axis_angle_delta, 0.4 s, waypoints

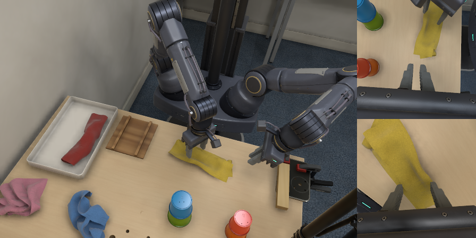R 403 38 58, 0 0 -100, 82 -57 0, 55. L 450 226 170, 0 -43 -90, -100 0 0, 13. Base. Camera 1049 124 988, -63 -16 -76, -31 95 6

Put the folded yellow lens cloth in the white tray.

right position: -0.5 -2.1 -0.4; rotation: 0.00 0.00 -1.00 21.7; gripper: 4.5
left position: 0.0 0.0 0.0
base: 0.0 0.0 0.0
